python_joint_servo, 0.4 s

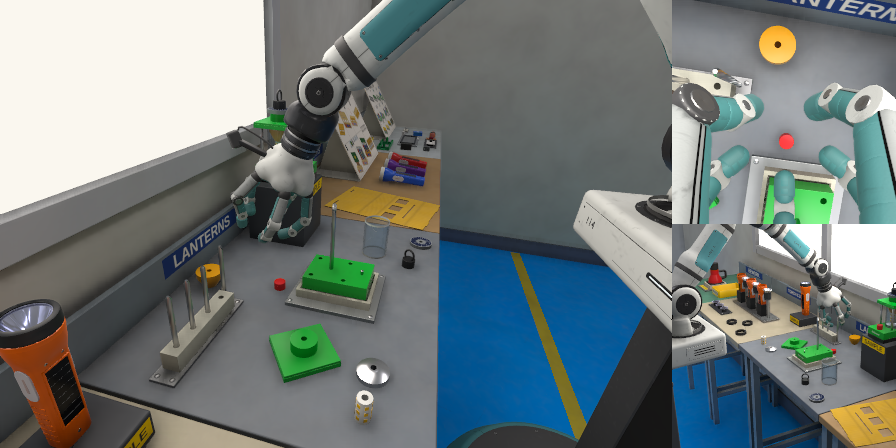R joints 1 32 101 -1 23 139, 705 -14 145, 41 -2 -91, -70 -65 -30, 59, tips 0 -38 147, 36 -12 146, 22 31 147, -22 31 147, -36 -11 147. Torso joints 657. Camera 492 548 428, 13 -89 -43, -98 -17 5
arm.servo_j([0.021, 0.555, 1.767, -0.017, 0.397, 2.429])
arm.gripper.move(0.059)
arm.move_thumb(0.000, -0.038, 0.147)
arm.move_index(0.036, -0.012, 0.146)
arm.move_middle(0.022, 0.031, 0.147)
arm.move_ring(-0.022, 0.031, 0.147)
arm.move_little(-0.036, -0.011, 0.147)
torso.move(0.657)

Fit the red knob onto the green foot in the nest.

arm.servo_j([0.022, 0.628, 1.781, -0.014, 0.308, 2.717])
arm.gripper.move(0.060)
arm.move_index(0.035, -0.012, 0.146)
